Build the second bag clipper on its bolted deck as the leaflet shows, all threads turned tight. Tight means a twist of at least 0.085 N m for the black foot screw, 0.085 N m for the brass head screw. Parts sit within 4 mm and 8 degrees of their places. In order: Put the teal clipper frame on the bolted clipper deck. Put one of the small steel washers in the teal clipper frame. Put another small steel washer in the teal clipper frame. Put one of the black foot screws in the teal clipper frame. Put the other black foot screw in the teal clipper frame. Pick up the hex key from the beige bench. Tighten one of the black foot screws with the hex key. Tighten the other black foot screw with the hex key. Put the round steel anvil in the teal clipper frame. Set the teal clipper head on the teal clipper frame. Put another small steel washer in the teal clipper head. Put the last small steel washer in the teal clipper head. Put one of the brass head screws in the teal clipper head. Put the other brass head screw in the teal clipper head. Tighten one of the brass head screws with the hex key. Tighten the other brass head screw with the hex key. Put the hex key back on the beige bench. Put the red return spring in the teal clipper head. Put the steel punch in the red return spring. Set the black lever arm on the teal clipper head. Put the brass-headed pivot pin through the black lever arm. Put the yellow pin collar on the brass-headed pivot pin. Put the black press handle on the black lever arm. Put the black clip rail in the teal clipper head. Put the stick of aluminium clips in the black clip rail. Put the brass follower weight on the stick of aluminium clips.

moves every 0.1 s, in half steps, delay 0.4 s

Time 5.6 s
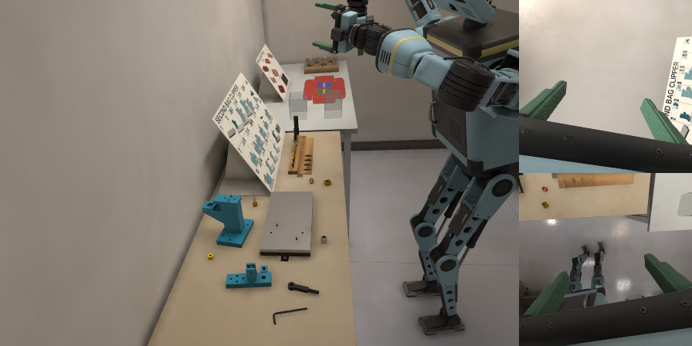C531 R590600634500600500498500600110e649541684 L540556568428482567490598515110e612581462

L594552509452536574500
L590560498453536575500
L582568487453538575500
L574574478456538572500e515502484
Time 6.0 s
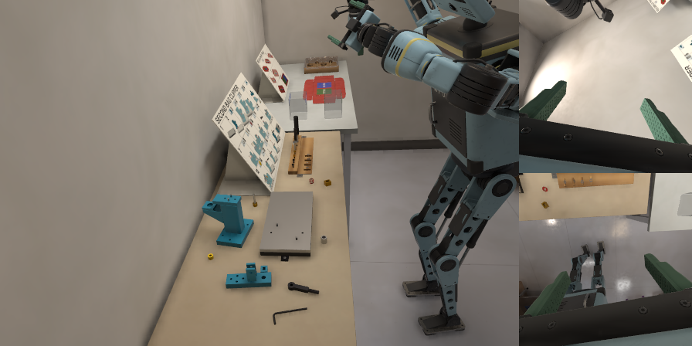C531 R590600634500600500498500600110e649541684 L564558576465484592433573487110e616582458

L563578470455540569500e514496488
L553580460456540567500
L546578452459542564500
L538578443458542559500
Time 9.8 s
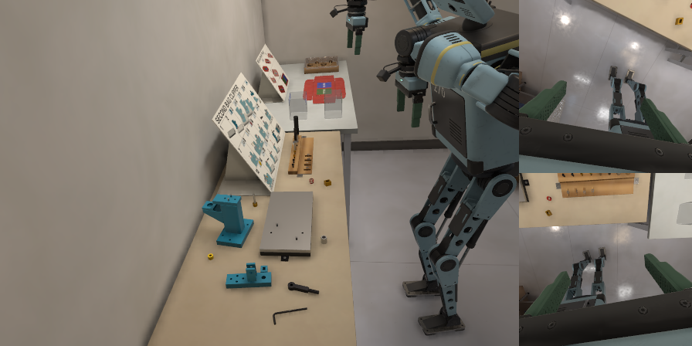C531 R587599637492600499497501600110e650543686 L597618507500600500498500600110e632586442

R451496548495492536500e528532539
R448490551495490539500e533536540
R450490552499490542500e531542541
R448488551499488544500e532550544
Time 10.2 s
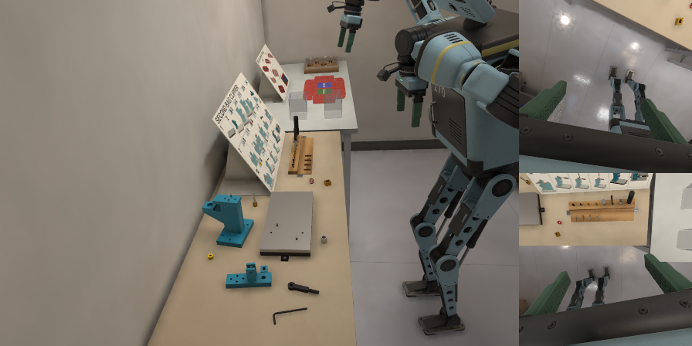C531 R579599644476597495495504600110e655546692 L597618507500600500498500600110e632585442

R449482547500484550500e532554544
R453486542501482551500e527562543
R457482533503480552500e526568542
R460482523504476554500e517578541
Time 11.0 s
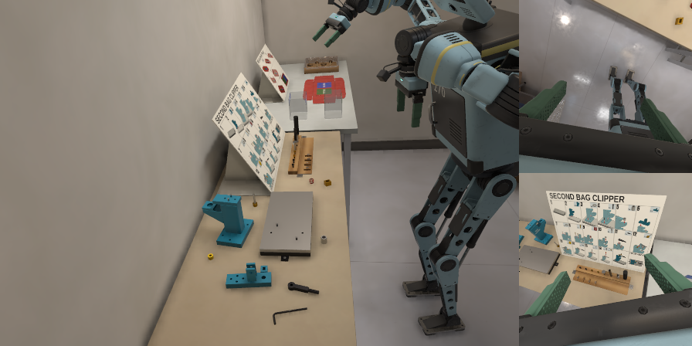C531 R557593664422558478470495595110e667567710 L597618507501600500498500600110e632586442

R502414484545476579500e503552512
R515412477550478583500
R529416465553480586500
R540428450555480587500
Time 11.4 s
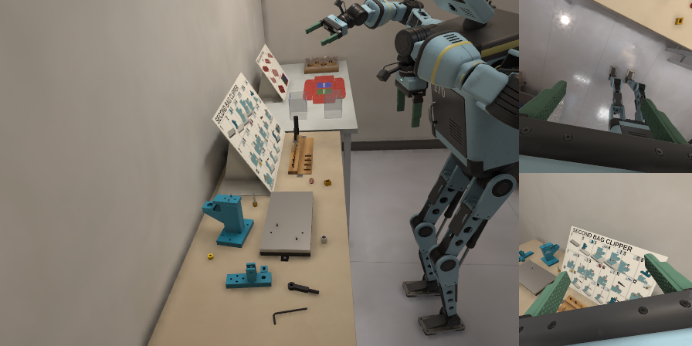C531 R551588663410526465458474587110e669584717 L597618507500600500498500600110e632586442

R552438439558480589500
R564452428557480591500
R575466421555480592500
R583484415555480592500e462534497
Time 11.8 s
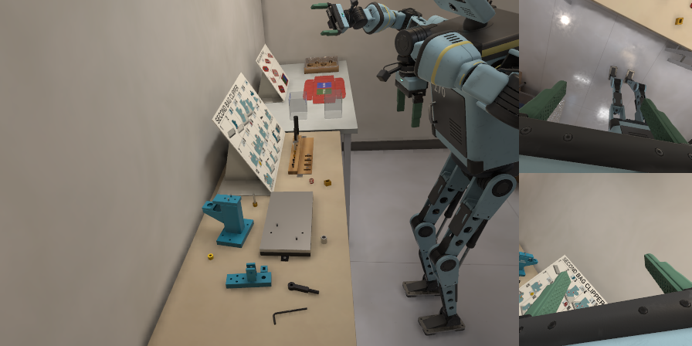C531 R555569658414486451478425562110e669595719 L597618507500600500498500600110e632586442

R587504413555478592500e461526495
R589520412554476594500e459518494
R589538417550474593500e454514491
R585556424549472590500e451512488
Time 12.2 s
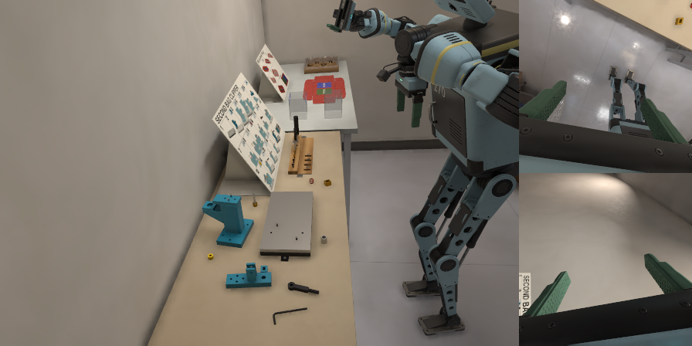C531 R571558641448460425539410520110e663604720 L597618507500600500498500600110e632586442

R580572435549470590500e452502486
R571584446549466588500e452496486
R561590459549464585500e454488485
R546598472547462581500e454488485
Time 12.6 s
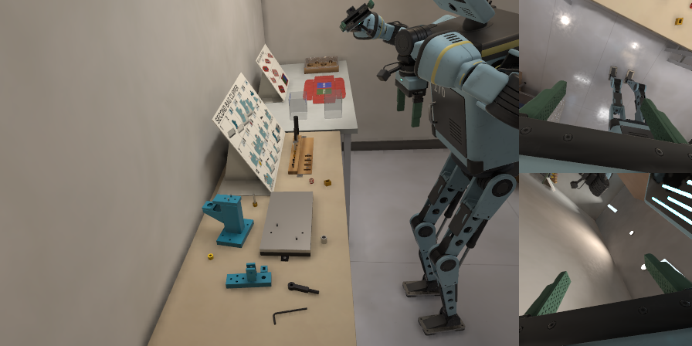C531 R588562625484468407584446504110e654608718 L597618507500600500498500600110e632585442

R535596487546460578500e457482485
R523596500547460571500e459480484
R513588512546460565500e463474482
R500580523545460559500e468470483
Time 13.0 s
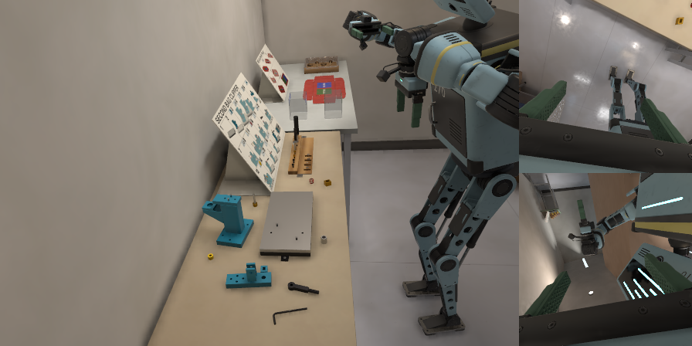C531 R605582612520510403597513522110e645608715 L597618507501600500498500600110e632586442

R491572531544462554500e471468483
R484562538544464548500e472470481
R479550541543464543500e475470483
R475536543541468539500e479470484
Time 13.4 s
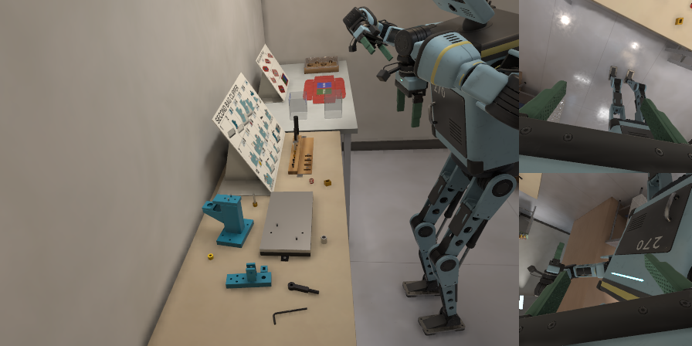C531 R609602613530555422569544558110e636603712 L597618507500600500498500600110e632586442

R473528545540472533500e482470484
R475518543538474529500e485470486
R473512542535478524500e488470486
R475508536531482519500e488474486
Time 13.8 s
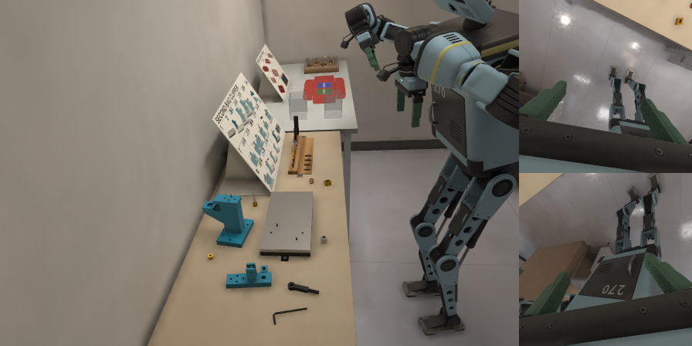C531 R606614620524582448537542583110e631597708 L597618507500600500498500600110e632586442

R477500533527484518500e493478490
R483500529523486515500e494482491
R486498525520490510500
R489496517514492508500
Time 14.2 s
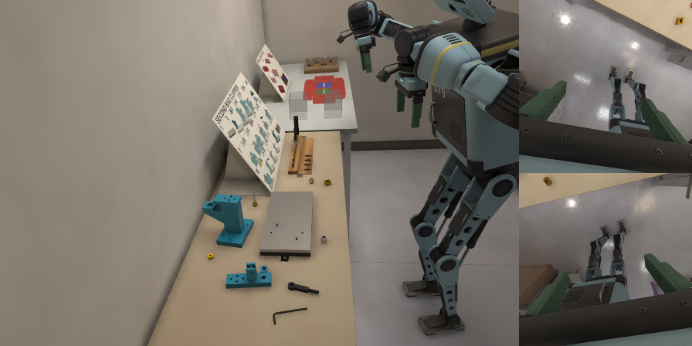C531 R599619630510597480510519598110e627591705 L597618507501600500498500600110e631586442

R492496511509496504500
R495498506506498502500
hold
hold
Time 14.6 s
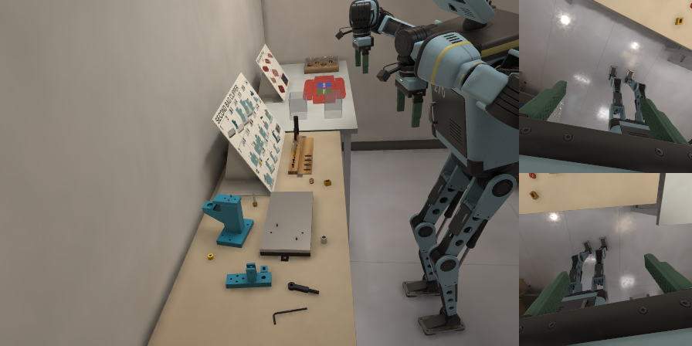C531 R595619636502600497500504600110e626587704 L597618507500600500498500600110e632586442

hold
B501501500
B502503499
B504506499
B507509498
B509512497
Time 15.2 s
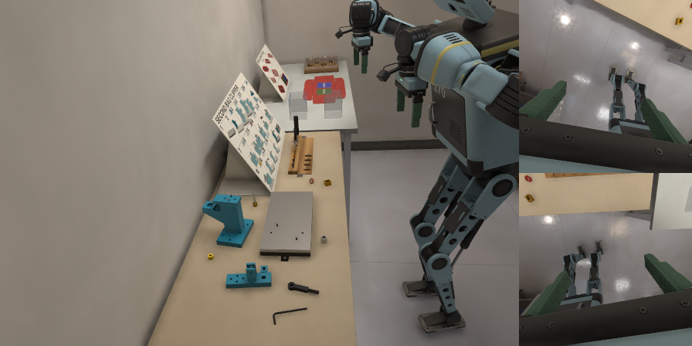C531 R594618637500600500498500600110e626586703 L597618507500600500498500600110e632586442

R498500499 B511515497
B513518496
B514521496
B516523495
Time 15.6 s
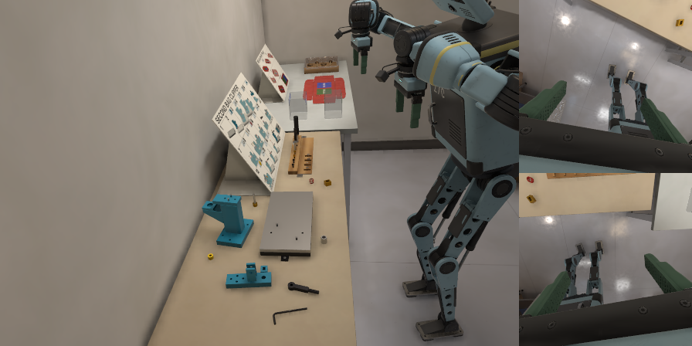C531 R594618636500600500498500600110e624586701 L596618506500600500498500600110e629586440

B518525494
B520527494
B522530494
B523531493
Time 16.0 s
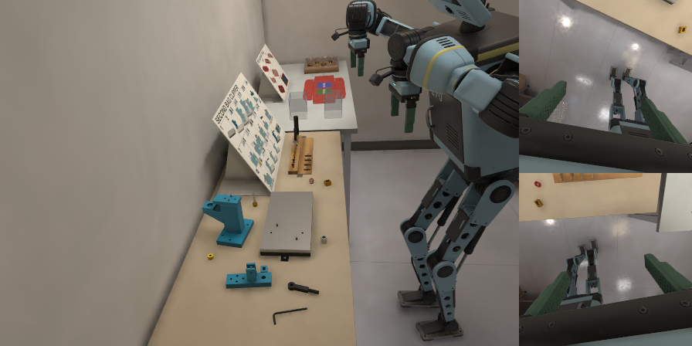C531 R589618629500600500500500600110e621586694 L589618499500600500499500600110e623586433

B524533493
B524534493
B526536492
B527537491
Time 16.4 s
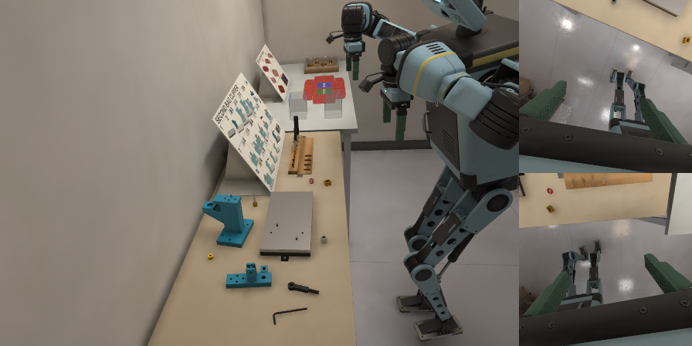C531 R583618620500600500501500600110e615586683 L581618490500600500501500600110e612586422

B528538491
B528539492
B528539492
B528540492
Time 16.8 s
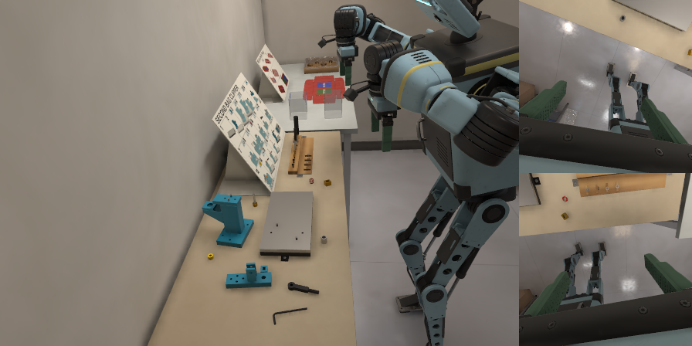C531 R572618605500600500504500600110e607586670 L567618476500600500503500600110e598586409

B529540491
B529540491
B529539491
B528538492
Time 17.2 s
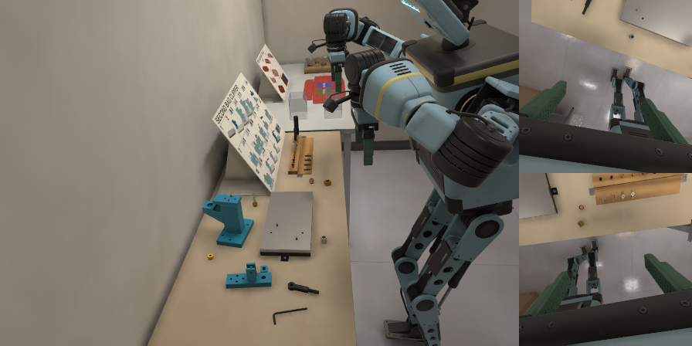C531 R561618591500600500506500600110e597586654 L553618461501600500506500600110e582586394

B527537492
B526537492
B526536492
B525534493
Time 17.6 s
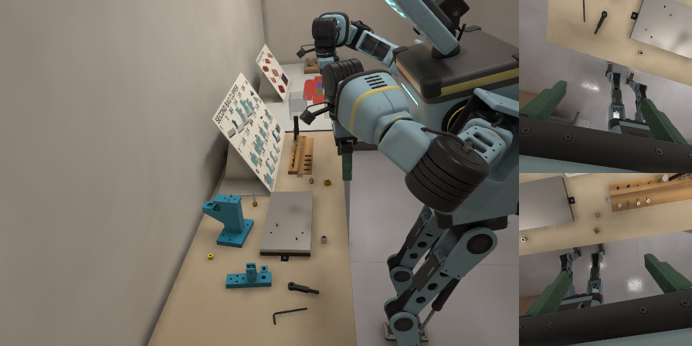C531 R549618576500600500509500600110e587586639 L538618447501600500509500600110e565586379

B523532493
B522531493
B521529494
B519526494
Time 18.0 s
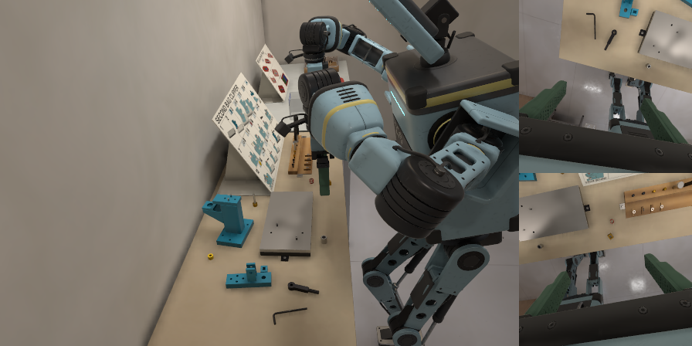C531 R538618564500600500511500599110e578586625 L524618434500600500511500599110e549586366

B517524495
B516522495
B514519496
B512516496
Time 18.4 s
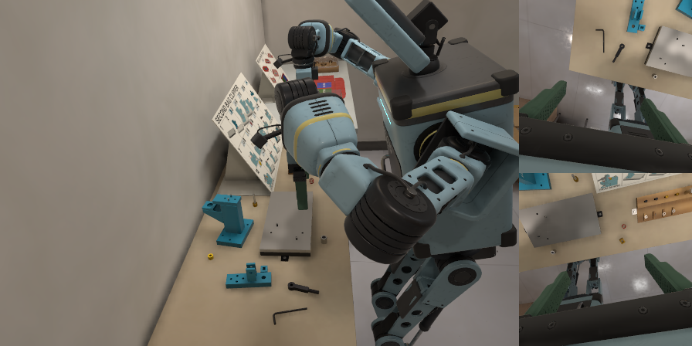C531 R528618553500600500513500599110e569586613 L511618424500600500513500599110e536586355

B510514497
B508511498
B506508498
B503505499
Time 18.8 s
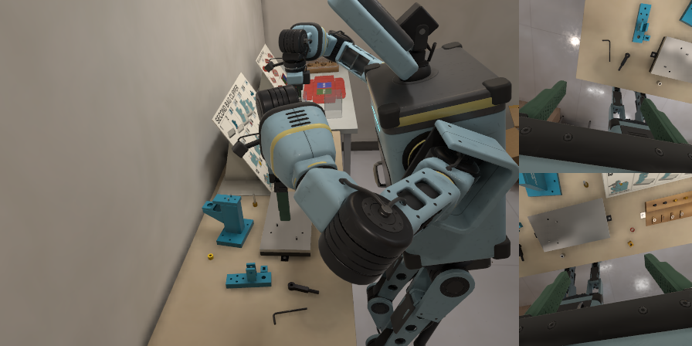C531 R521618545500600500515500599110e563586605 L502618417501600500514500599110e526586347

hold
hold
hold
hold
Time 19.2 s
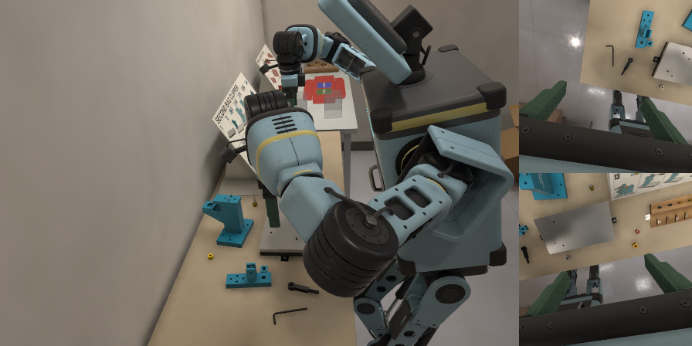C531 R517618541500600500515500599110e560586601 L497618413501600500515500599110e520586343

hold
hold
hold
hold
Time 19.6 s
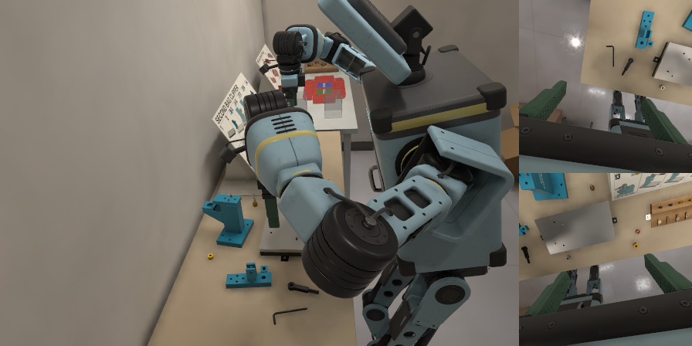C531 R518618541500600500516500599110e560586601 L498618413500600500515500599110e520586343

R484512491500502500460
R465528481500502500460
R441544468500504500461
R427552460500506500500
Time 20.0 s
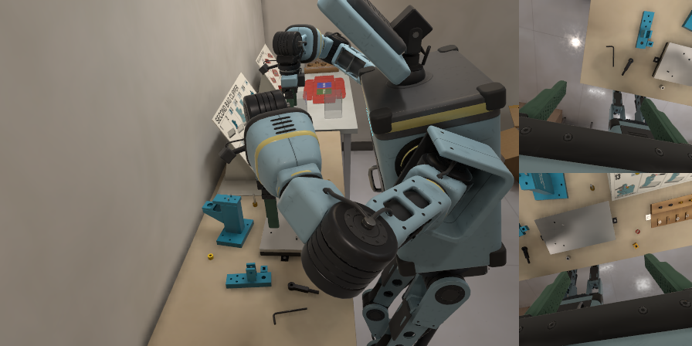C531 R517618541500600500516500599110e560586601 L497618413500600500515500599110e520586343

R423558456500506500500
R423558456499506502500
R421560455499506502500e440514454
R421558455500506503500
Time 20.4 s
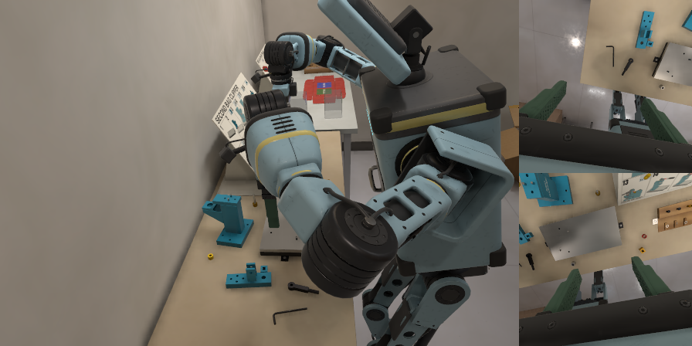C531 R508625536501600500518500598067e553588598 L497618413500600500515500599110e520586343

R421558455500508503500
R421560455499508502500
R420560457499506502500
R420560457500506503500
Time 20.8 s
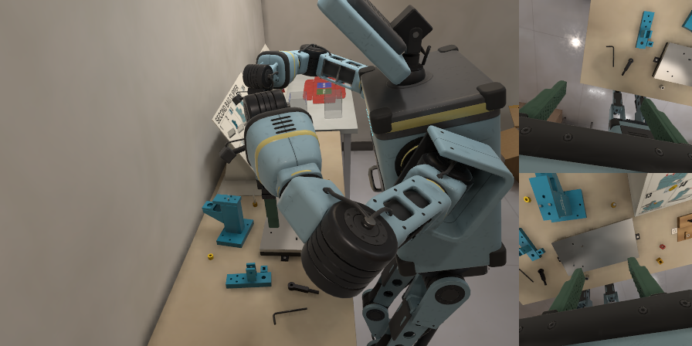C531 R491637527501600500523500597064e539591588 L497618413500600500515500599110e520586343

R423560456502506501500
R424558458499506502500
R433558462499506502500
R446556472
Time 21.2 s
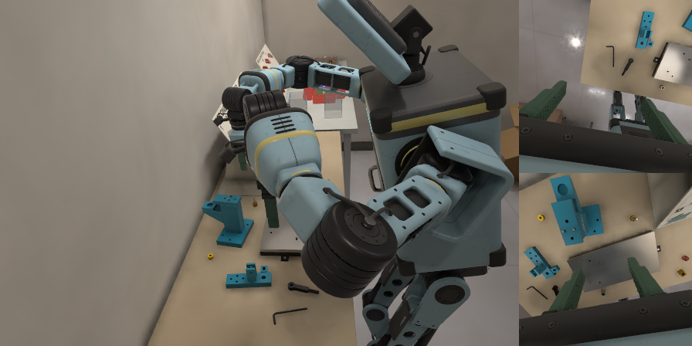C531 R474650517501600500528500596064e527597576 L497618413500600500515500599110e520586343

R469550484500502503500
R488540493
R498522499
R500508500500500500500
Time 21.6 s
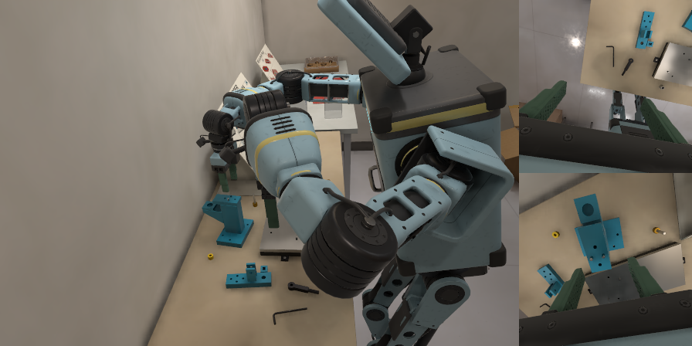C531 R459663508501600499532500595064e517604560 L497618413500600500515500599110e520586343

hold
hold
R499514502
R497530500499500502500
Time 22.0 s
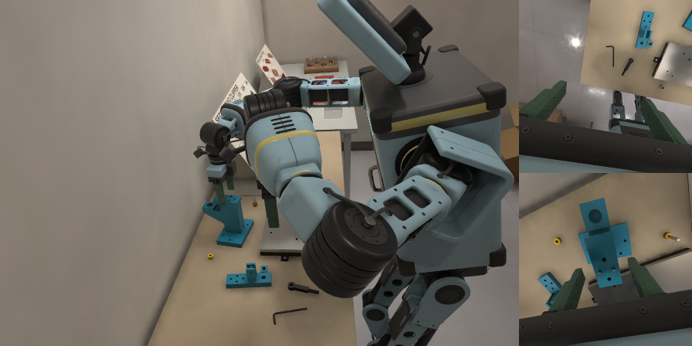C531 R456669507500600500532501595064e516608555 L497618413500600500515500599110e520586343

R497546500
R498552499
R500554500
R500548500
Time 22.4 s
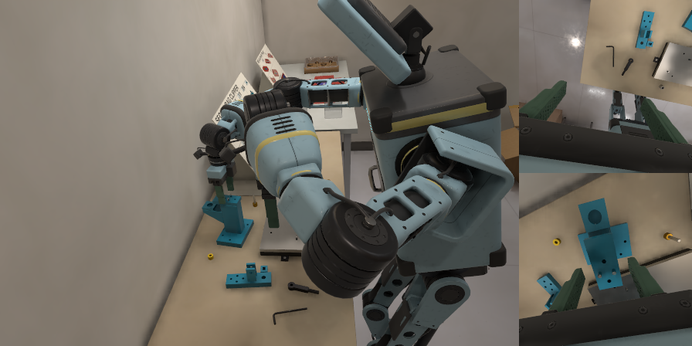C531 R456672507500600500533500595064e515609555 L497618413500600500515500599110e520586343

R500534500
R500522500
hold
hold
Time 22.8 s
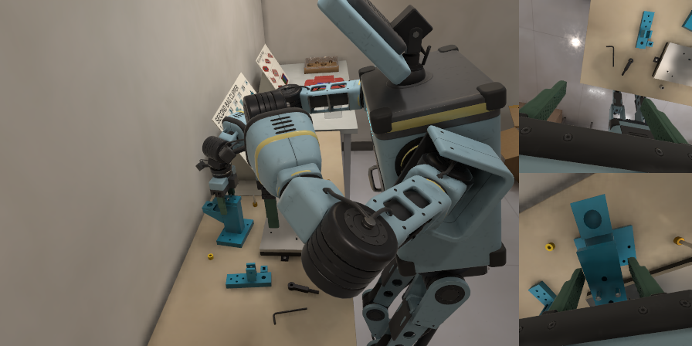C531 R456683507499600499532501595064e516615554 L497618413501600500515500599110e520586343

R500500500500500500460
R500500500500500500460
R500500500500500500460
R500500500500500500460
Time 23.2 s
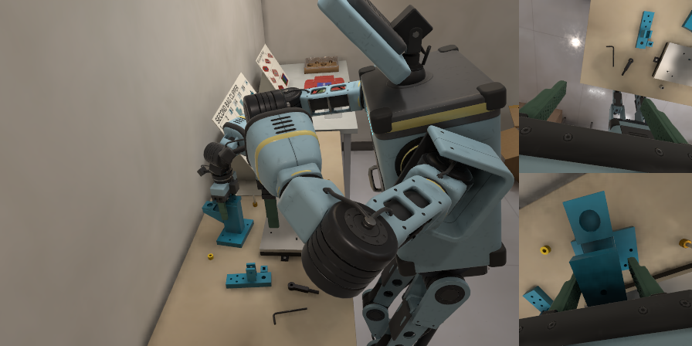C531 R456687507499600499533501595064e516617553 L497618413500600500515500599110e520586343

R500500500500500500490
R500500500500500500490
R500500500500500500490
hold
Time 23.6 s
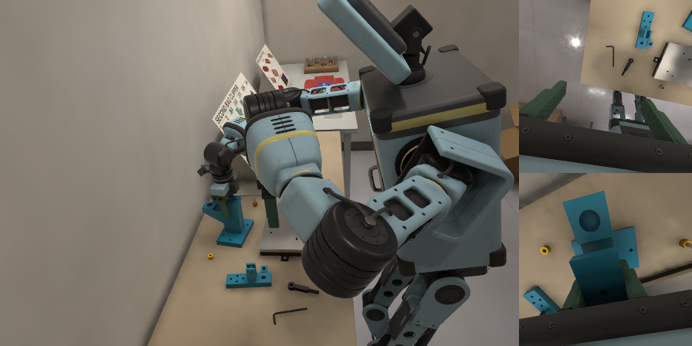C531 R456687507499600499532501595040e516617553 L497618413500600500515500599110e520586343

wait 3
R500482500
R500464500
R504442498
R515432494500508503500
R545438487500536500500e510462530
R570452480500564500500e514468538
R583466477500576500500e517478541
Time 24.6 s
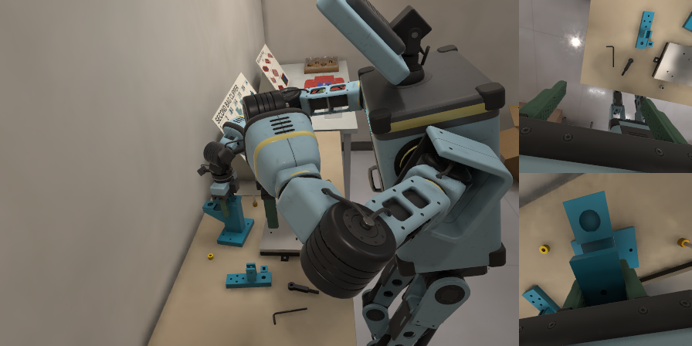C531 R456686507500600500532500595040e516617554 L497618413501600500515500599110e520586343

R590476478498578499500e515484536
R591476476498578499500e516486532
R591476476500580500500e513486525
R592476475500580500500e511486518
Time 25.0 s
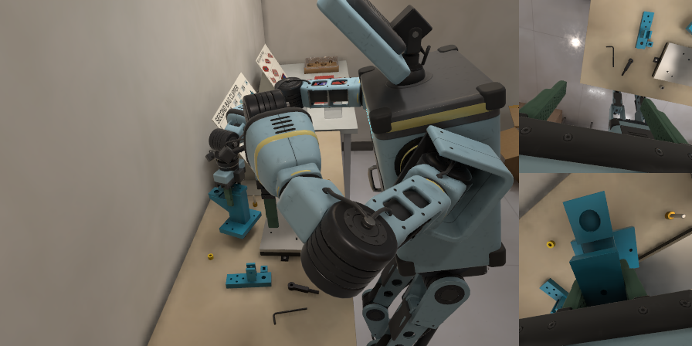C531 R464674505499600500555501583040e517609560 L497618413500600500515500599110e520585343

R592482475498580499500e508490513
R588484477498578499500e504492508
R565500484500556500500e500502503
R532518491501524498500e500512497
